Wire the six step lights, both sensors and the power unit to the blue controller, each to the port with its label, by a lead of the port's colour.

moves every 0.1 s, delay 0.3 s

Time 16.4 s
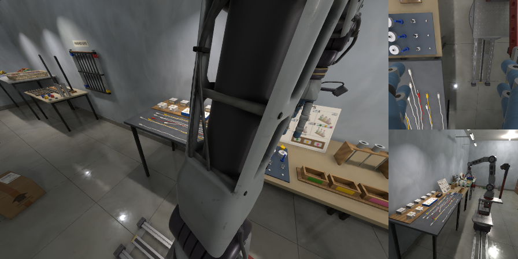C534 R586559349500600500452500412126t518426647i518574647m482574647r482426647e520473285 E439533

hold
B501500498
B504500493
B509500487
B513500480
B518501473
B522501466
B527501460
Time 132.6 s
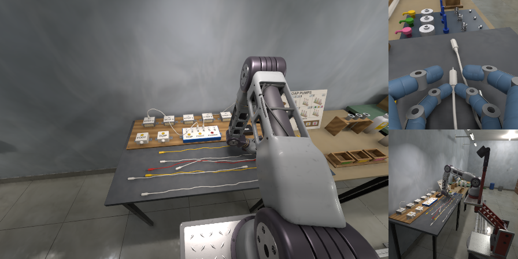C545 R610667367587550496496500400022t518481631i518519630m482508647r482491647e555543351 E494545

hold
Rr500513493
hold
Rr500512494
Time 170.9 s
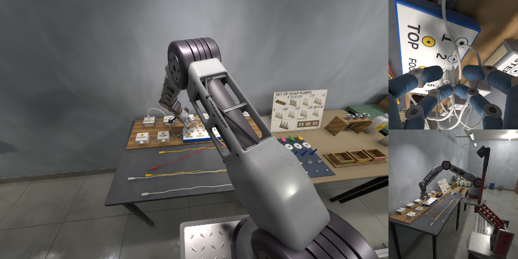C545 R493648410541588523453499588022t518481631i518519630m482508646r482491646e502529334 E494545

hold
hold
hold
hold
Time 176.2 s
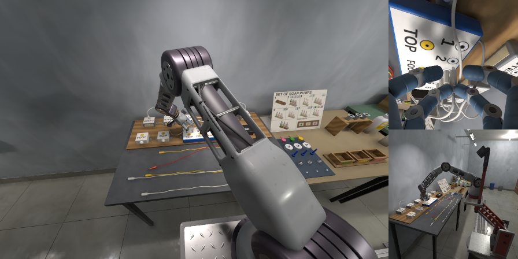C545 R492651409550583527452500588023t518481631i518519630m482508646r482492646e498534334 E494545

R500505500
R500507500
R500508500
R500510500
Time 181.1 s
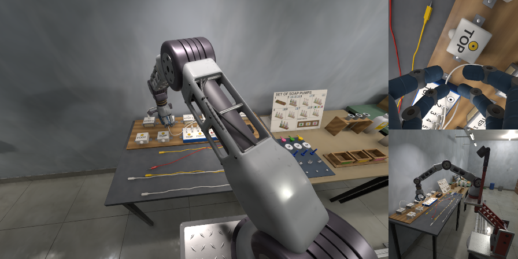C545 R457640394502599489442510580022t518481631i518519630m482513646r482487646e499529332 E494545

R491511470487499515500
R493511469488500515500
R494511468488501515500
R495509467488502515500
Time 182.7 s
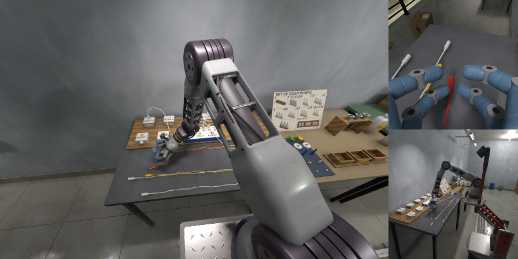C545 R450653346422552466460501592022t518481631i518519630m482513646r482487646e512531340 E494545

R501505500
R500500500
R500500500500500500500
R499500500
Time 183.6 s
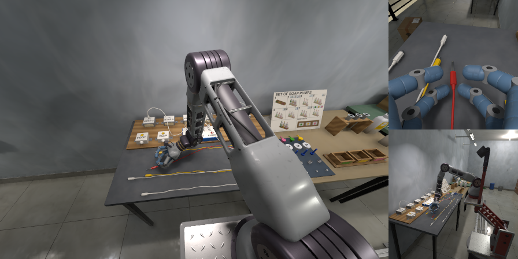C545 R450661345419550469465500594022t518481631i518519630m482513646r482487646e510538343 E494545

R497510499
R497506499
R498502499
R498500499
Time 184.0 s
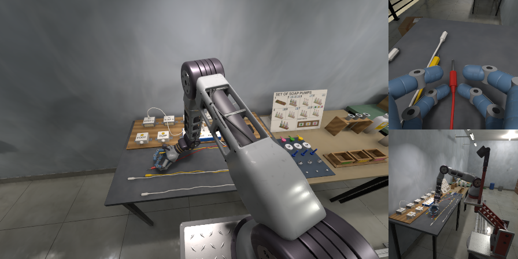C545 R447666344419549468464500593022t518481631i518519630m482513646r482487646e508543343 E494545

hold
R500500500
hold
hold
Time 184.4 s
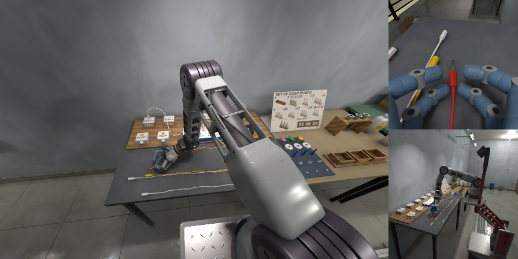C545 R446667343419549468464500593022t518481631i518519630m482513646r482487646e507544343 E494545

Rm500495500r500505500
hold
hold
Rm500497500r500503500
Rm500495499r500505500
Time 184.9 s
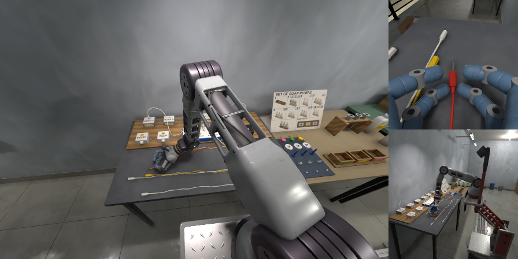C545 R446667343419549468464500593022t518481631i518519630m482511647r482489646e507544343 E494545

Rm500493499r500507500
Rm500491498r500509499
Rm500490497r500510497
Rm500490495r500511495
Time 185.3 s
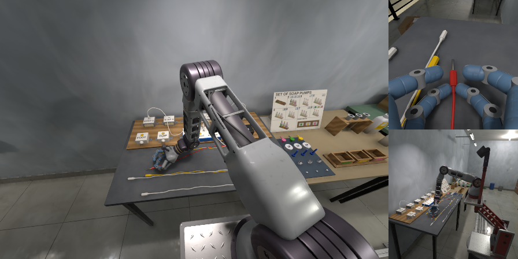C545 R446667343419549468464500593022t518481631i518519630m482510647r482490647e507544343 E494545

Rm500489494r500509494
hold
hold
Rm500488493r500513493
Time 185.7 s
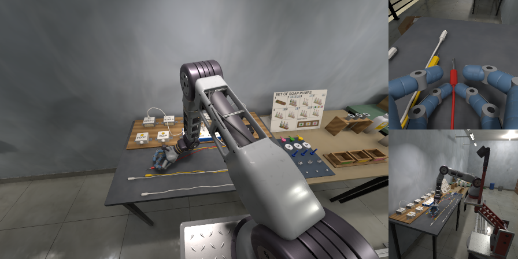C545 R447666344419549468464500593022t518481631i518519630m482509648r482491648e507544343 E494545

Rm500482490r500517491
hold
Rr500516492
Rm500483491
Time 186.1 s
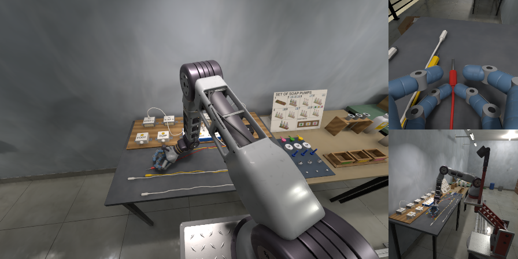C545 R446667343419549468464500593022t518481631i518519630m482508646r482491647e507544343 E494545

hold
hold
hold
hold
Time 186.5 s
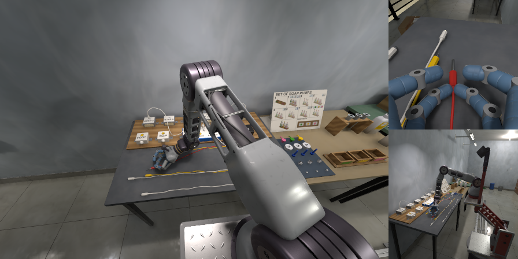C545 R446667343419549468464500593023t518481631i518519630m482508646r482491646e507544343 E494545

R500494500
R500487500
R500479500
R500475500
R500478499
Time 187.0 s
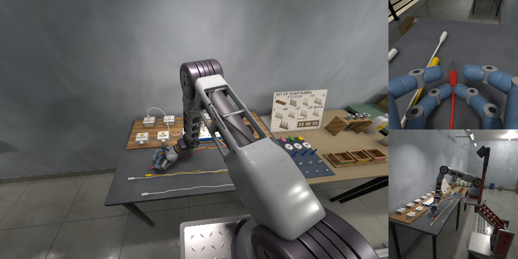C545 R446664343419549469464500593023t518481631i518519630m482508646r482491646e508541343 E494545

R500484500
R500492500
R500497500
hold
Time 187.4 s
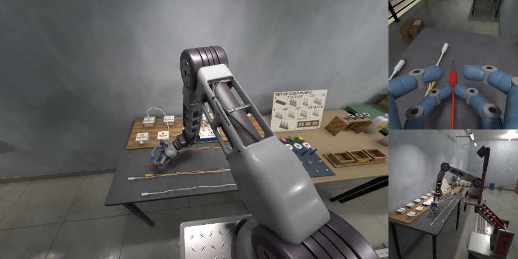C545 R446655343419550469464500593023t518481631i518519630m482508646r482491646e509533340 E494545

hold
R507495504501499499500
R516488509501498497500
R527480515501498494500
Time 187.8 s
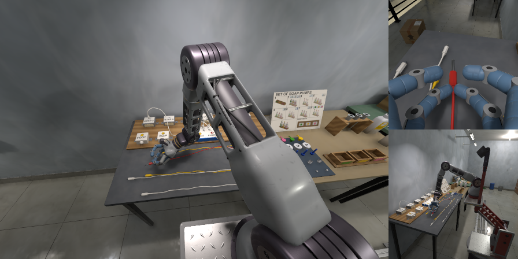C545 R446654343419549468464500593023t518481631i518519630m482508646r482491646e509532339 E494545

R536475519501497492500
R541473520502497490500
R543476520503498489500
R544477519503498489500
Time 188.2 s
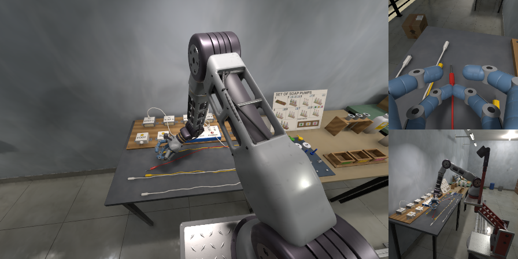C545 R457646349424556467461501592023t518481631i518519630m482505644r482494645e517523338 E494545

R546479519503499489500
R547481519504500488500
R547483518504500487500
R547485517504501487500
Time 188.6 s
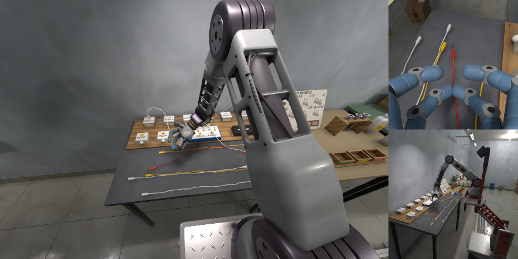C545 R477637358435569468459503591023t518481631i518519630m482505644r482494645e529511333 E494545

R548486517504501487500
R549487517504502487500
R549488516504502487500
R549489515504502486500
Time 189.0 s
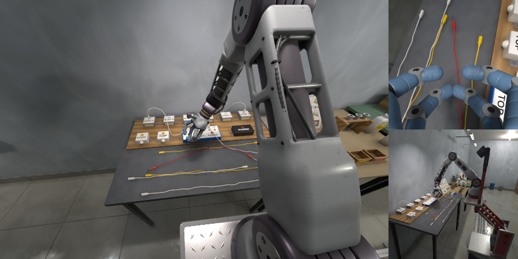C545 R498630366449582474461505592023t518481631i518519630m482505644r482494645e539502327 E494545

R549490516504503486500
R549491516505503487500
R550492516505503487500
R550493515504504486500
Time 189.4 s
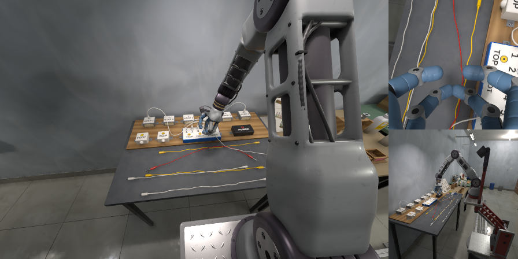C545 R521625373465592481466506594023t518481631i518519630m482505644r482494645e546497323 E494545

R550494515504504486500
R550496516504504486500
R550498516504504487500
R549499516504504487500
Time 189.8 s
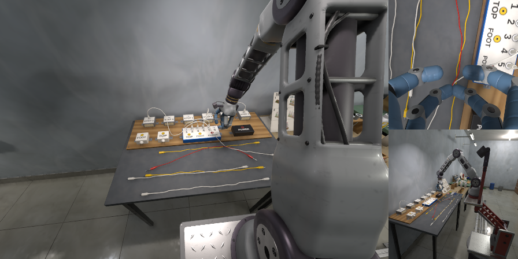C545 R543622380482598489473506596023t518481631i518519630m482505644r482494645e552494320 E494545

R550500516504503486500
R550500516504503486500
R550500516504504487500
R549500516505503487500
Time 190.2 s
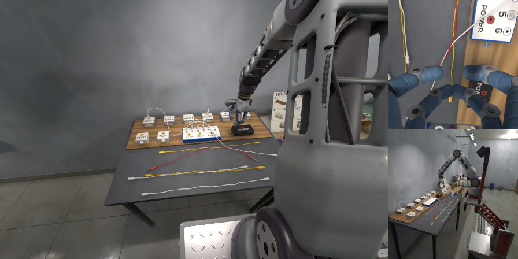C545 R566621388501600496479504598023t518481631i518519630m482505644r482494645e557495321 E494545

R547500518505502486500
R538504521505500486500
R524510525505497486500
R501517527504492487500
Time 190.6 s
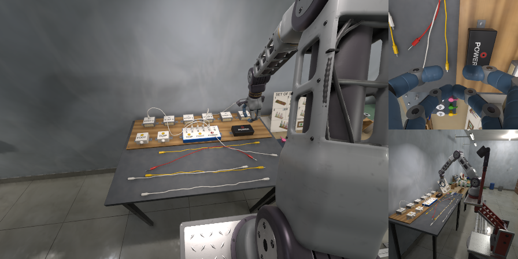C545 R588621395520598502485501599023t518481631i518519630m482505644r482494645e562498323 E494545

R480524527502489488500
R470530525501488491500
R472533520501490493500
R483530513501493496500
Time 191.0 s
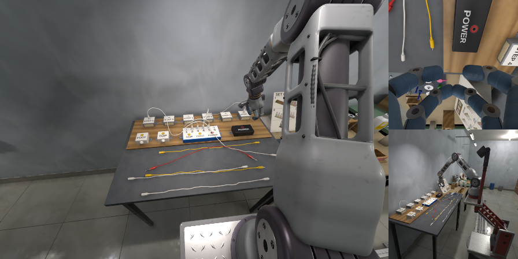C545 R591627407537592510475499597023t518481631i518519630m482505644r482494645e559506331 E494545

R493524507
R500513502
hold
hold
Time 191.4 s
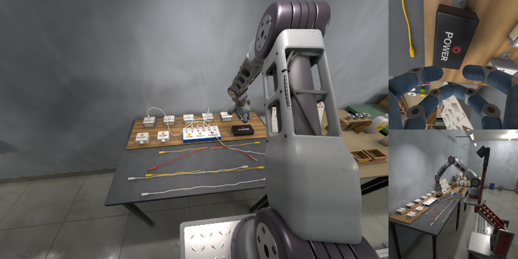C545 R583640413542589515465500594023t518481631i518519630m482505644r482494645e554515338 E494545

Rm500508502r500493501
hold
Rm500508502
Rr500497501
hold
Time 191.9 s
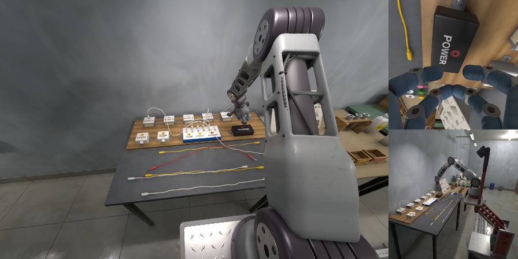C545 R583641413542590515465500594023t518481631i518519630m482507645r482492645e554516339 E494545

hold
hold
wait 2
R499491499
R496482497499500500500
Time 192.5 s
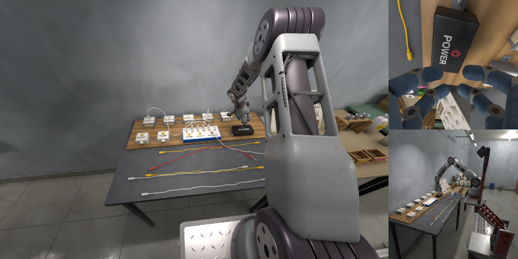C545 R583641413542590515465500594022t518481631i518519630m482513646r482487646e554516339 E494545

R485482491496500503500
R474490484493500507500
R464501478491500510500
R459509475489500511500
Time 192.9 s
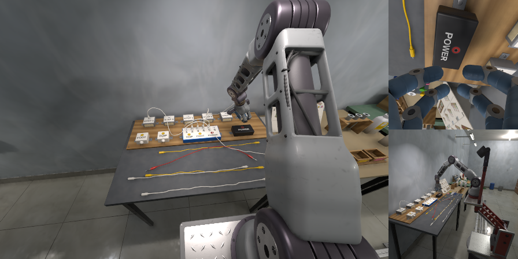C545 R580635411540591513465502594022t518481631i518519630m482513646r482487646e553512336 E494545

R455512475489500512500
R454511475490500513500
R454510475490499514500
R454509475490499514500
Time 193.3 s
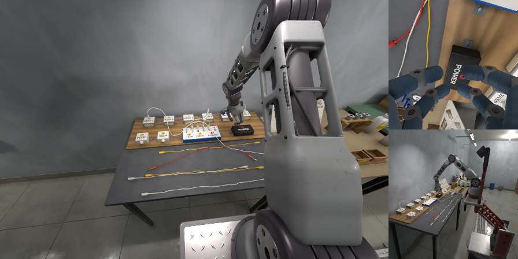C545 R563638401526597500464510593022t518481631i518519630m482513646r482487646e548510334 E494545

R453508476491499514500
R452508476491499514500
R453507476491499515500
R453507476492499515500
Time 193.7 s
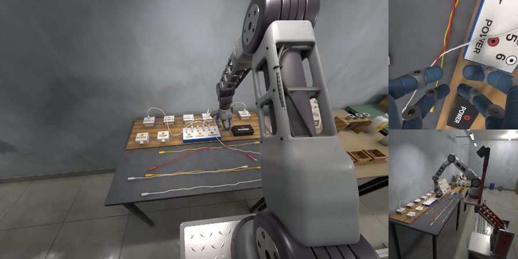C545 R542642389507599486460515590022t518481631i518519630m482513646r482487646e543510334 E494545

R453506476492499515500
R452506476492499515500
R452506476493499516500
R452506476493499516500
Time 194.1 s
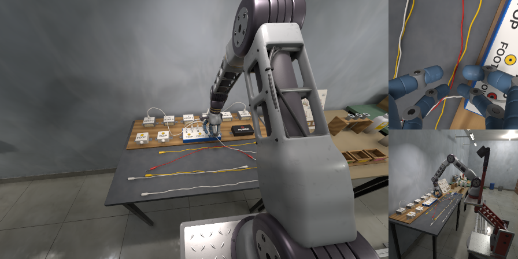C545 R521644378486596474455517588022t518481631i518519630m482513646r482487646e538511335 E494545

R453506476493500516500
R452506476493500516500
R452506476494501516500
R452507475494501516500
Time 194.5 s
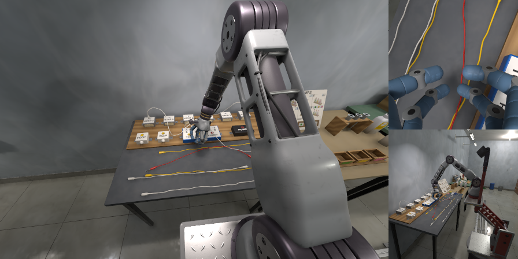C545 R499647367466587464450515585022t518481631i518519630m482513646r482487646e532515337 E494545

R453507475495502516500
R453507476495503516500
R452507477496504517500
R453509478497505517500
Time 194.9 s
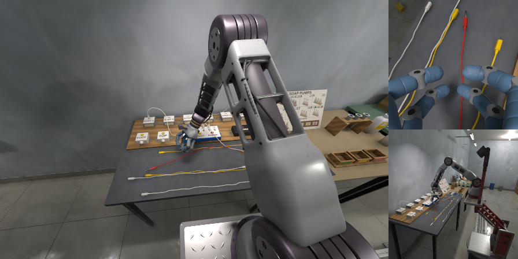C545 R478649356447574458448511585022t518481631i518519630m482513646r482487646e524520338 E494545

R456513480498506515500
R462518484498507513500
R476521490499505509500
R490522496
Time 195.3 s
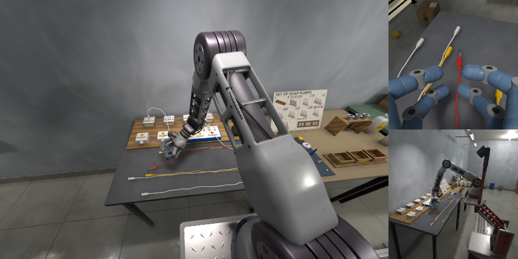C545 R457652347429557459452503588022t518481631i518519630m482513646r482487646e515529340 E494545

R498514498500501502500
R500505499
hold
hold
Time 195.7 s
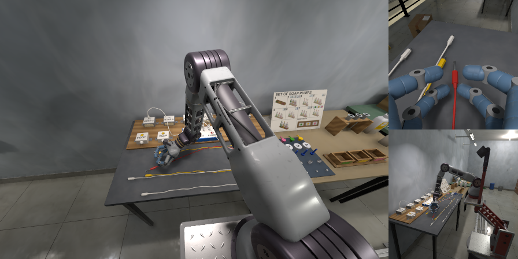C545 R451660344423550462456500590022t518481631i518519630m482513646r482487646e511538343 E494545

R495504499
R491508498
R490511498
R493512499
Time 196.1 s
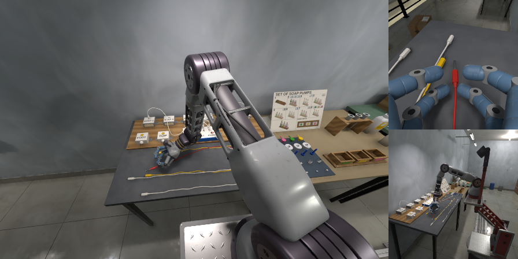C545 R450660344422550462456500590022t518481631i518519630m482513646r482487646e510539343 E494545

R495511499
R497509499
R498506498
R498502498
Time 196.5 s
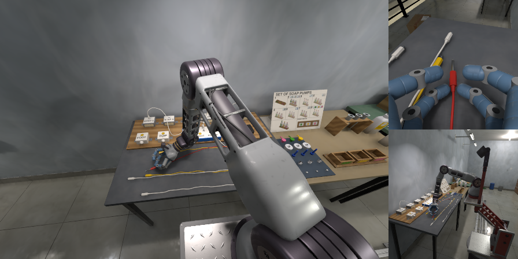C545 R446665343422550462456500590022t518481631i518519630m482513646r482487646e507543343 E494545

R498500499
hold
hold
Rm500500501
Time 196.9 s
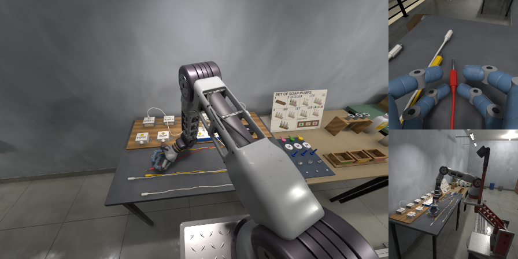C545 R446667343422550462456500590022t518481631i518519630m482513646r482487646e506545343 E494545

Rm500494501r500506501
Rm500490501r500511500
Rm500490501r500506500
Rm500487498r500505498
Rm500487495r500506496
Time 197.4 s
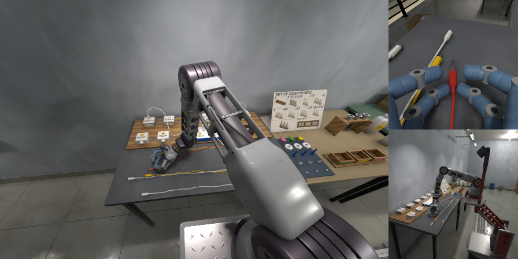C545 R445667343422550462456500590022t518481631i518519630m482510648r482490648e506544343 E494545

Rm500490494r500508495
Rm500497496r500509494
Rm500502497r500512493
Rm500504498r500514493
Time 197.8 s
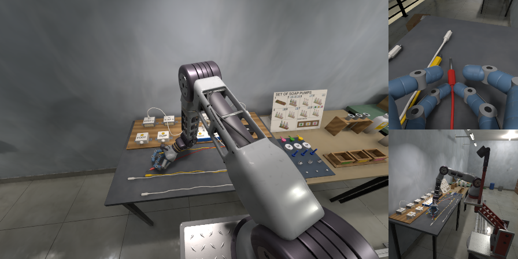C545 R445666343422550462456500590022t518481631i518519630m482507649r482489648e506544343 E494545

Rm500501497r500514494
Rm500496496r500512497
Rm500490496r500507500
hold
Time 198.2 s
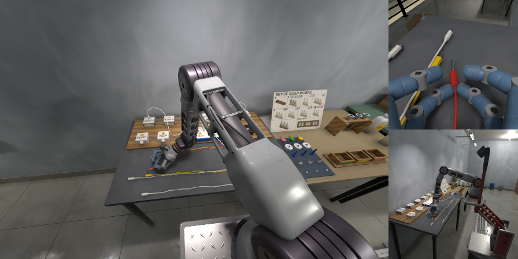C545 R445667343422550462456500590022t518481631i518519630m482514647r482496644e506545343 E494545

hold
Rm500497500r500503496
Rm500481490r500509493
Rm500480490r500509494
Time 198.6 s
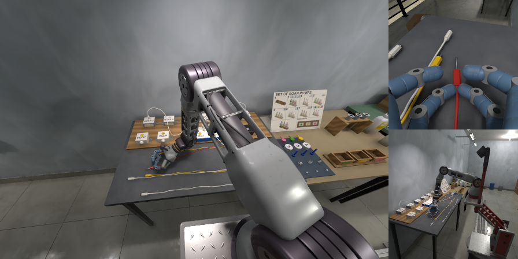C545 R446667343422550462456500590023t518481631i518519630m482513646r482496646e506544343 E494545

hold
Rm500483492
Rm500486493r500512494
Rm500490496r500513493
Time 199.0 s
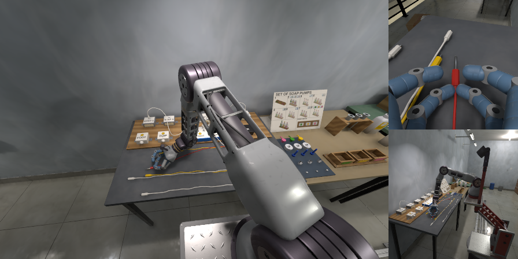C545 R445667343422550462456500590022t518481631i518519630m482510645r482494645e506544343 E494545

hold
hold
hold
Rm500508500r500488502
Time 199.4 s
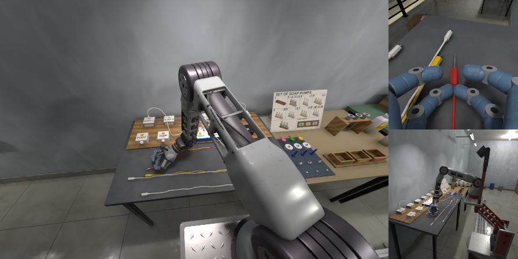C545 R446667343422550462456500590023t518481631i518519630m482508644r482494645e506544343 E494545

Rm500511499r500484503
Rm500510498r500483503
Rm500506501r500492502
Rm500499502r500501501
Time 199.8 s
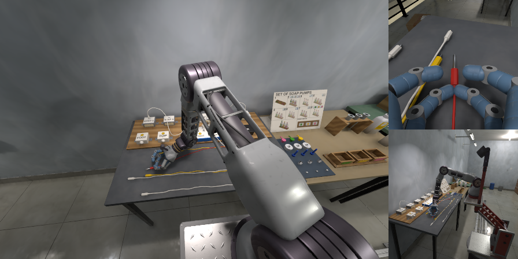C545 R446667343422550462456500590023t518481631i518519630m482512643r482488645e506544343 E494545

Rm500496502r500508500
Rr500514499
Rr500515498
Rr500514496
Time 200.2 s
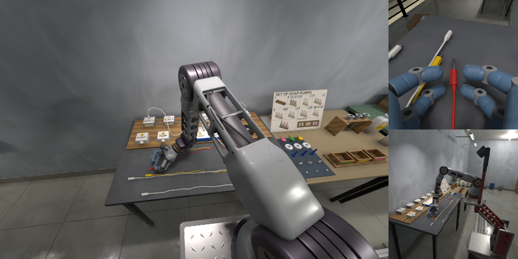C545 R446667343422550462456500590023t518481631i518519630m482516644r482483647e506544343 E494545

Rr500507496
Rm500498500r500498497
Rm500496500r500490499
Rm500494500r500489499
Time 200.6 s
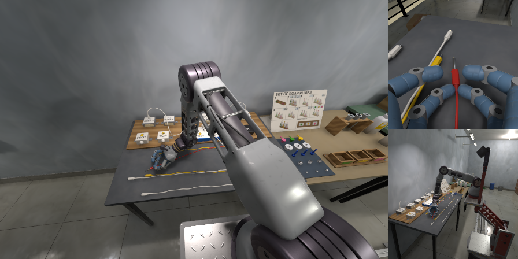C545 R445667343422550462456500590022t518481631i518519630m482515645r482496645e506545343 E494545

R499499501500498500500r500488502
R498499502500497500500m500500501r500496503
R497500502500496500500m500503501r500500503
R497500502500496500500r500503501
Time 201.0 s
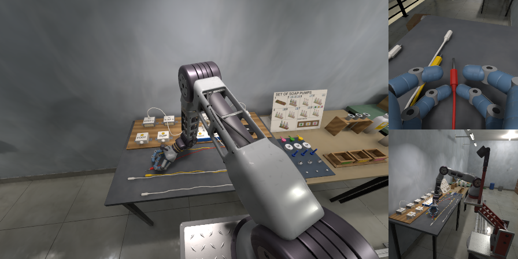C545 R445667343423550461455500589023t518481631i518519630m482510645r482486644e506545343 E494545

R498501501m500502501r500503500
Rr500502500
R500501500
hold
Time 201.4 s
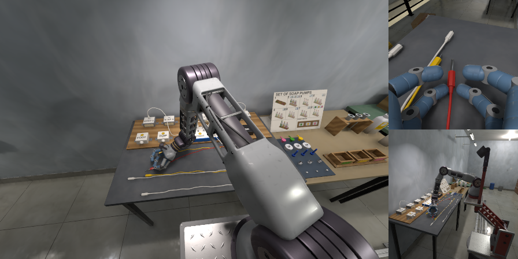C545 R444667344425550458451500587022t518481631i518519630m482512646r482486646e505546343 E494545

hold
Rm500501500
Rm500495500r500507500
Rm500490500r500511500
Rm500490501r500510501
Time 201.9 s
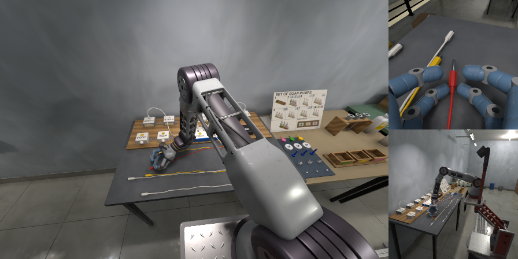C545 R444667344425550458451500587022t518481631i518519630m482513646r482487646e505546343 E494545

Rm500489500r500512499
Rm500488498r500512497
Rm500488494r500513493
Rm500493495r500508495
